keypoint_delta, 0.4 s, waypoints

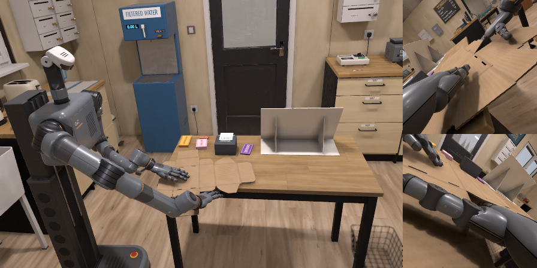R -67 983 1174, 8 97 21, 58 -22 78, 96, tips 124 3 33, 33 143 97, 6 153 101, -22 144 97. L -246 948 1349, 19 98 -1, -98 19 2, 28, tips 58 -104 74, 33 -143 96, 6 -153 101, -22 -144 97. Base. Camera 1725, -4 44 90, 100 8 0

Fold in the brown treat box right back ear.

R500500500t500498499i500501499r500500501 L498512499505499500496501502t500500500i500500500m500500500r500499499 B500500500
